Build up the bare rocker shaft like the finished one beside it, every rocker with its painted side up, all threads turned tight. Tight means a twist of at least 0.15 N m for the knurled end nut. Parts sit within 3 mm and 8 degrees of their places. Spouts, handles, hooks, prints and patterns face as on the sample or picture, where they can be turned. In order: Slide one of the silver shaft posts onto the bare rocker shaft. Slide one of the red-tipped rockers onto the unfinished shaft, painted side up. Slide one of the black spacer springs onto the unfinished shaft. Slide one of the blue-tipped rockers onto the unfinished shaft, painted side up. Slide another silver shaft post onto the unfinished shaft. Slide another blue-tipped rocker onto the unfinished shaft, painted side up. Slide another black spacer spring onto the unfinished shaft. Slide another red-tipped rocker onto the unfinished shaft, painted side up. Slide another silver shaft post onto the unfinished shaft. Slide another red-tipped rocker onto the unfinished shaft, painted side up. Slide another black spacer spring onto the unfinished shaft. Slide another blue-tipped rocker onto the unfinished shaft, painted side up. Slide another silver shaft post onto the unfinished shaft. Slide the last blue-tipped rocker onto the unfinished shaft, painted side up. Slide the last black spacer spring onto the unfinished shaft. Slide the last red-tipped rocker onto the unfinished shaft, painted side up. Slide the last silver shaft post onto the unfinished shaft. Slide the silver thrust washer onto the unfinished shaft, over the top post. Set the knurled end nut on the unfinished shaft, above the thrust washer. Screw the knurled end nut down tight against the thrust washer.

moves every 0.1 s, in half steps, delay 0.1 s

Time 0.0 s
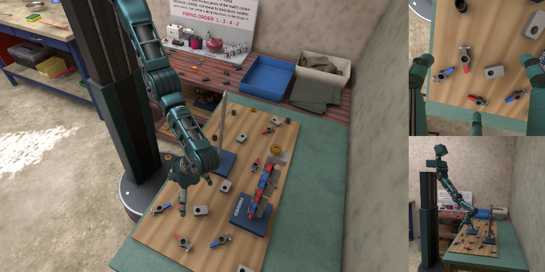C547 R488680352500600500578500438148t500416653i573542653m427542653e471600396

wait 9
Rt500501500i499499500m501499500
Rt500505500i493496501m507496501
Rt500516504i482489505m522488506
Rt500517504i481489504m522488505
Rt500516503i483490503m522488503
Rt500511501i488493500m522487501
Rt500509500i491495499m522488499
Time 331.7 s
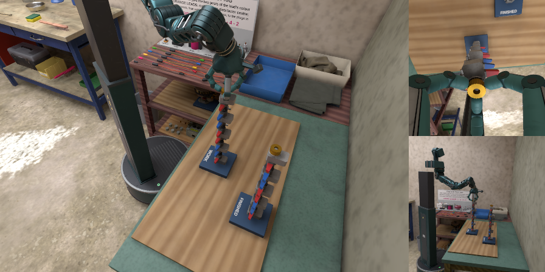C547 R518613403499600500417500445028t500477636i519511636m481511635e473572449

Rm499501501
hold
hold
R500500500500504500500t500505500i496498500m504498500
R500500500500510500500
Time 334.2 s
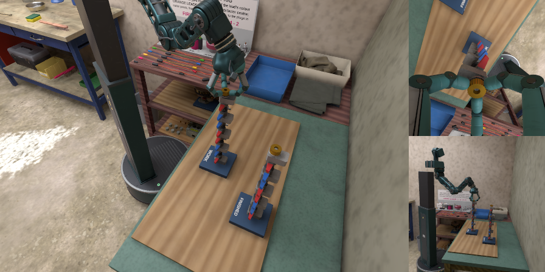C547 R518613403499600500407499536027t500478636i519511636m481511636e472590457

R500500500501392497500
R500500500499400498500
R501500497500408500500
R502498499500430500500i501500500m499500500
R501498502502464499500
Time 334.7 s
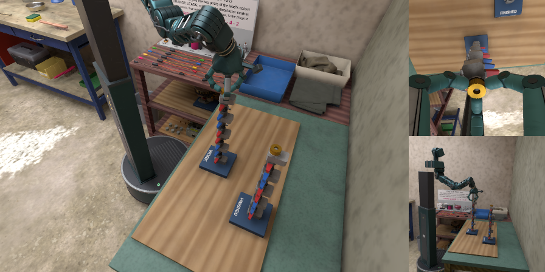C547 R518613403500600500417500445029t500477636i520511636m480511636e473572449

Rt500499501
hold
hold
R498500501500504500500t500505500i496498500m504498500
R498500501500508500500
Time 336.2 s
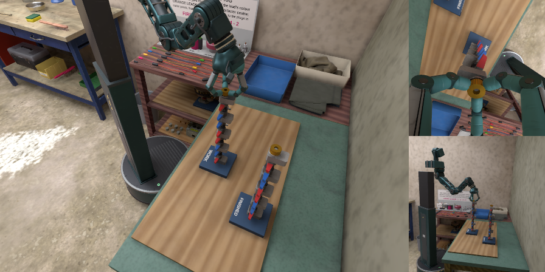C547 R518613403500600500420500560022t500481636i517510635m483510635e473592459

Rt500508495i489494493m511494493
Rt500505497i492496495m508495495
Rm507495495
hold
Ri493496495
R500496500
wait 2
Rt500503499i496498498m504498498
Rt500499500i499500500m501500500
Ri501500500m499500500
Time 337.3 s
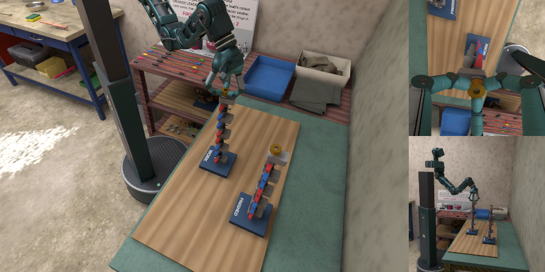C547 R518613403500600501427500568022t500480636i517510636m483510636e474592460

Rt500498500i501501500m499501500
Rt500498499i502501499m498501499
hold
hold
Rt500499500m499501500
R498500501500484500500t500499501i501500501
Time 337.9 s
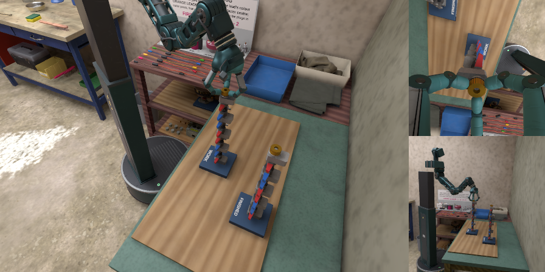C547 R518613403500600500427500568028t500477636i519511636m481511635e474592460

R498500501500460500500m499501501
R498500501500432500500
R500500500500408500500
R499500498500394500500
R499500498500390500500
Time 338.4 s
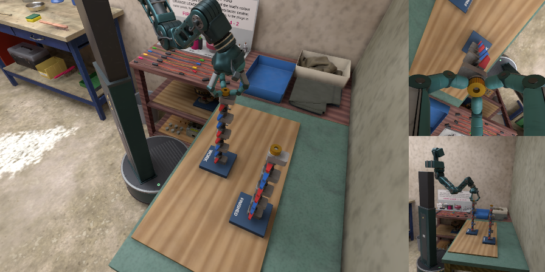C547 R518613403500600500404500527030t500476636i520512636m480512636e472589456

R499500498501396497500
R502498499501404497500
R500498500499416498500
R501500502500446500500
R501500502500480500500
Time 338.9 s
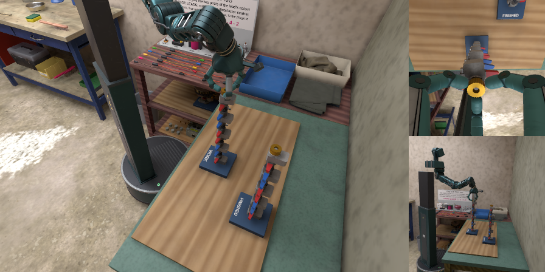C547 R518613403500600500421500439030t500476636i520512636m480512636e473570448

R500500500
hold
hold
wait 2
R500502500
hold
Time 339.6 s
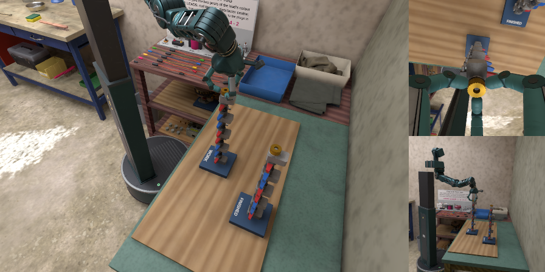C547 R518613403500600500426500433030t500476636i520512636m480512636e473567448

hold
hold
R498500501500502500500t500506500i496498500m504498500
R500500500500508500500
R500498500500528500500i496498500m504498500
R500498500500550500500t500503497i495497496m505497496
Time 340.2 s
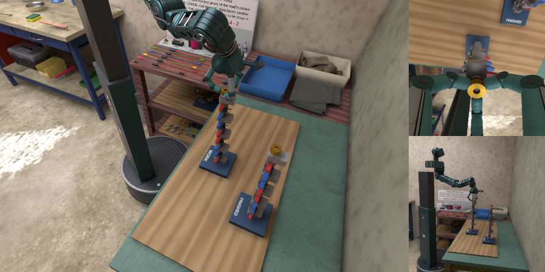C547 R518613403500600500423500436024t500480637i518510637m482510637e473568448

R498500501500578500500t500508493i488493491m511493491
R498500501500600500500
R500498500500610500500i490494493m510494493
R498498501500612500500i489493492m511494493
R498498501500610500500t500509494i487493491m512493492
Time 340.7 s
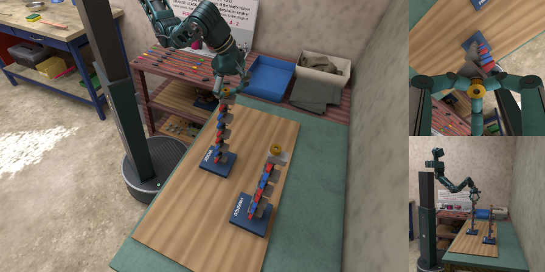C547 R518614403500600500401500514022t500480636i517510636m483510635e471586454

R499496498500602500500t500510494i487492490m512493491
R499496498500566500500t500509494
R499496498499524498500i488493491
Rt500507495i490494492m510494493
R499496498500500500500t500506496i492495494m508495495
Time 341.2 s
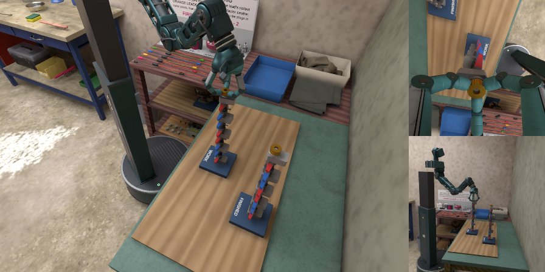C547 R518614403501600500426500568022t500481636i517510636m484510635e474592460

Rt500507495i490494493m509495494
Rt500508495i489493492m510494493
R499496498500498500500t500506496i491494494m508495494
R499496498500496500500t500502499i497498498m503498498
R499496498500490500500t500499500i501500500m499500500
R499496498500472500500t500498500i501501500m499501500
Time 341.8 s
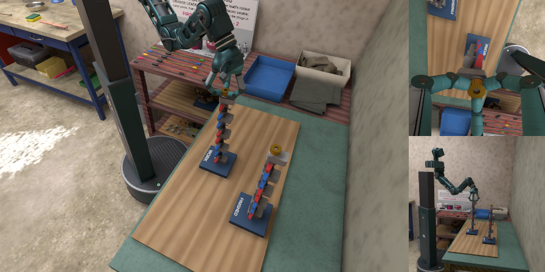C547 R518614403500600500426500567022t500480636i517510636m483510635e474592460

R498498501500450500500t500498500i502501500m498501500
R498500501500422500500t500498500
R498502501502400499500i502501500
R500500500502390499500i501501500
R500500500500390500500
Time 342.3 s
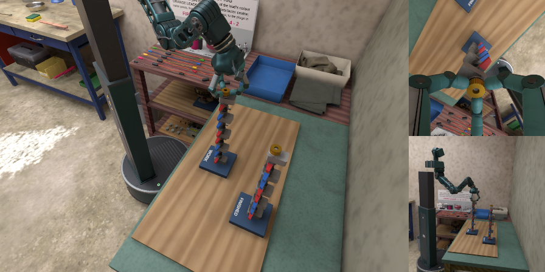C547 R518613403500600500402500517028t500477636i519511636m481511636e471588456

R500500500500400500500
R500500500500410500500t500499500m499501500
R500498500501430497500
R501498502501464497500
R498500501500490500500i501500500
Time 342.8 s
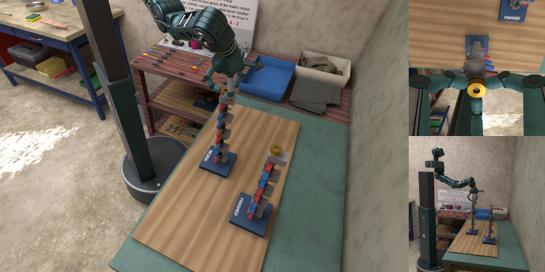C547 R518613403500600500423500436029t500476636i520511636m480511636e473569448

hold
R500500500
hold
hold
R500500500500502500500t500505500i496498500m504498500
R500500500500508500500
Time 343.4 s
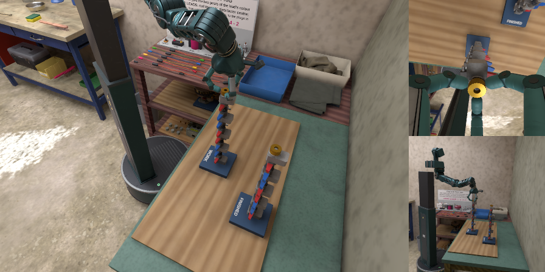C547 R518613403500600500426500432030t500476636i520512636m480512636e473567448

R500500500500528500500i496498500
R500500500500552500500t500501499i497498498m503498498
R498500501500578500500t500507495i490494493m510494493
R498500501500600500500t500512491i483490486m517490486
R500500500500610500500t500513491i483490486m517490486
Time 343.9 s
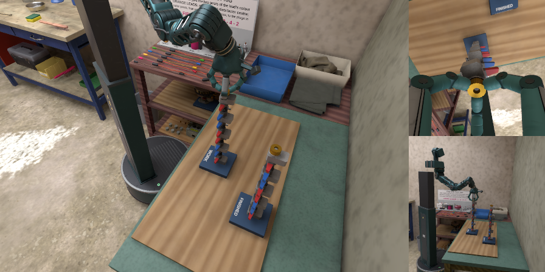C547 R518613403500600500404500473022t500480636i517510635m484509635e472578451

R497498499500612500500m516491487
R497498499500610500500t500512492i484491488m515491488
R497498499500604500500t500511493i485491489m514491489
R497498499500566500500t500510493i486492490m514492490
Ri487492490m513492490
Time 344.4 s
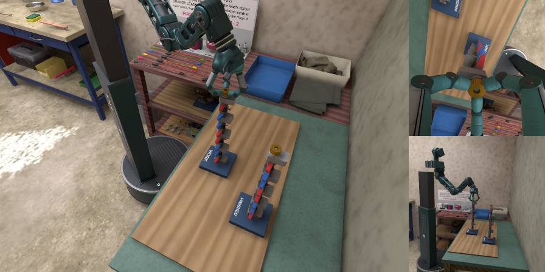C547 R518613403501600500424500565022t500480636i517510635m484509635e473592460

Rt500508494i489493492m511493492
R497498499500500500500
Rt500509494i488493491m512493491
hold
Rt500507496i491494494m509494494
R497498499500496500500t500502498i497498498m503498498
R497498499500490500500t500499500i501500500m499500500
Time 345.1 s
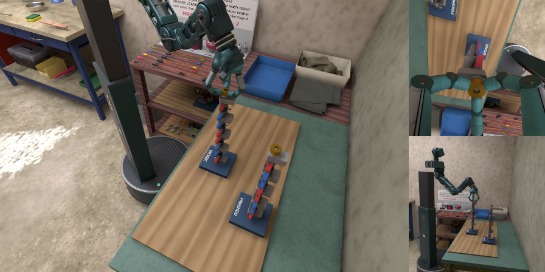C547 R518613403501600500427500568022t500480636i517510635m484509635e474593460

R497498499501472502500t500498500
R497498499501450502500t500498500i502501500m499501500
R500500500502422499500t500498500i502501500m499501500
R500500500502400499500
R500500500500390500500
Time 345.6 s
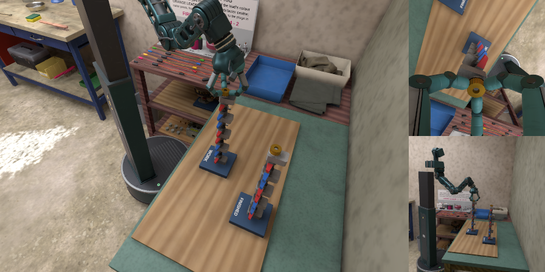C547 R518613403500600500407500537026t500478636i518511636m482511636e472590457

R500500500499390498500
R501500502501400497500
R500498500502408499500i501500500m499501500
R500498500500430500500
R500498500499464498500
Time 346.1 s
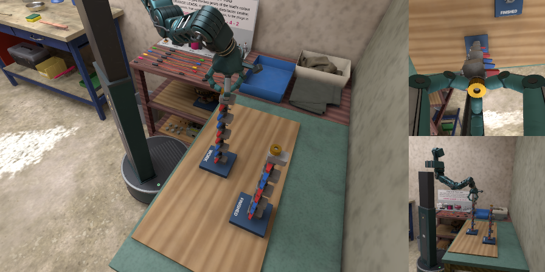C547 R518613403500600500417500445028t500477636i520511636m481511636e473572449

hold
Rt500500501m499500501
hold
R500500500500502500500t500505501i496498501m504498501
R500502500500504500500t500505500
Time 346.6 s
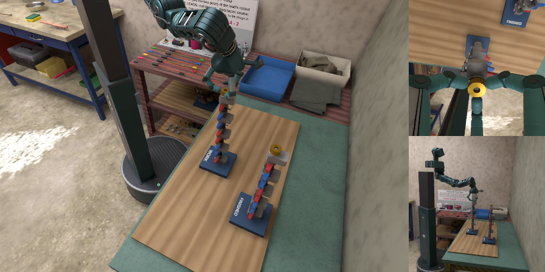C547 R518613403501600500426500432030t500477637i520511636m480512637e473567448

R500502500500516500500t500505500m504497500
R500500500501536502500t500502498i496498497m504498497
R497500499501562502500t500507494i490494491m510494491
R497502499500588500500t500510492i486492488m514492488
R497500499500604500500i487493490m512493490
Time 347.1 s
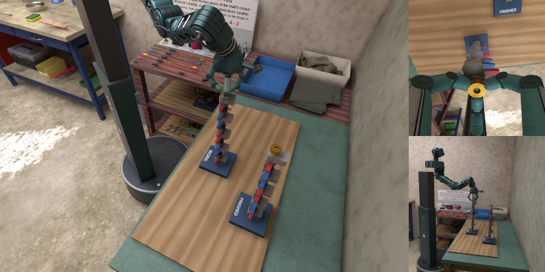C547 R518613403500600501408500462022t500480636i517510636m484509635e472575450

R497498499500612500500m512493491
R497498499500612500500
R497498499500610500500
R497498499500590500500t500509494
R497498499497548499500
